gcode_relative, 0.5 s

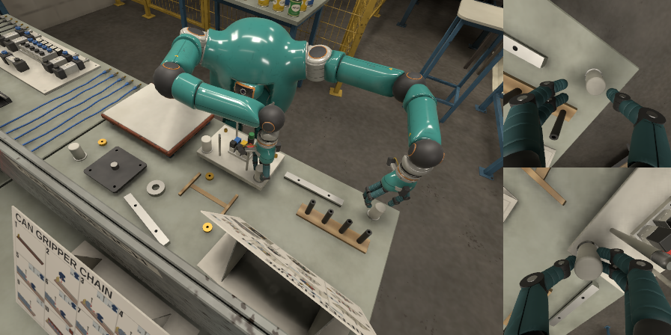R 480 66 76, -1 -1 -100, -95 -30 1, 26, tips 0 -22 145, 12 22 146, -12 21 146. L 551 452 87, 0 0 -100, -5 100 0, 57, tips 0 38 145, 12 -36 147, -12 -36 146. Base. Camera 1008 22 765, -62 1 -79, -9 99 8

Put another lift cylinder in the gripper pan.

T1 G91 G1 X0.0 Y0.4 Z-12.1 A0.0 B0.0 C0.0 S11.1
T2 G91 G1 X0.0 Y0.0 Z0.0 A0.0 B0.0 C0.0 S57.1
